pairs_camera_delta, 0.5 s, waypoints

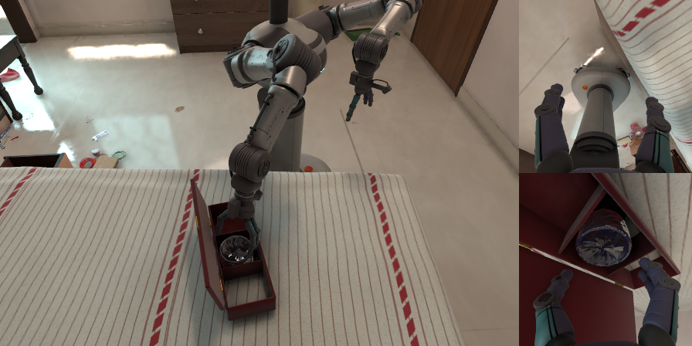R -49 135 734, -19 91 38, 87 33 -36, 71, tips 0 -42 96, 8 40 97, -8 41 97. L 266 -169 957, 2 72 69, -68 52 -52, 83, tips 0 50 96, 8 -49 97, -8 -49 97. Camera 688, -2 -72 -69

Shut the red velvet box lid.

R: position x=+1 y=-17 z=-16 rotation rx=+5.1 ry=-7.4 rz=-3.2 grip=-17 thumb thumb_x=+0 thumb_y=+11 thumb_z=+0 index index_x=+0 index_y=-10 index_z=+0 middle middle_x=+0 middle_y=-10 middle_z=+0
